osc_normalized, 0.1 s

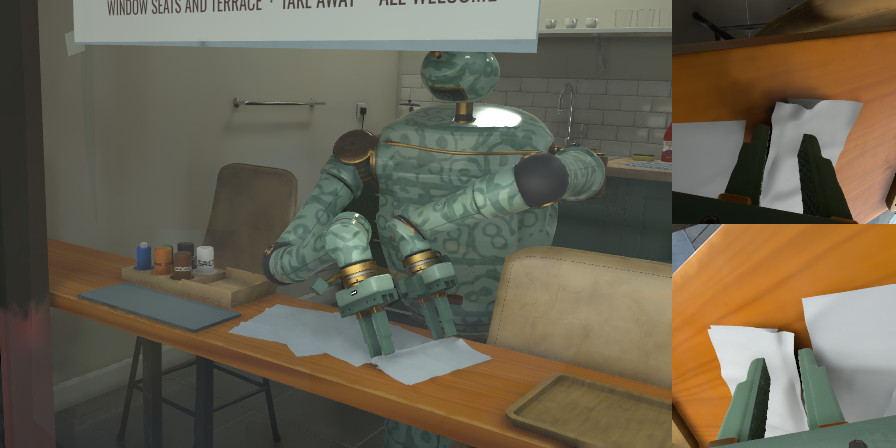R 535 -27 27, 22 43 -87, -40 -78 -48, 24. L 395 48 28, 23 44 -87, 40 77 50, 24. Base. Camera 1668 348 474, -91 -38 -19, -39 92 4

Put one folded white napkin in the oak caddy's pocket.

[-0.006, -0.016, 0.019, -0.006, 0.005, -0.001, 0.57, -0.007, -0.017, 0.018, -0.006, 0.005, 0.000, 0.57, 0.000, 0.000, 0.000]
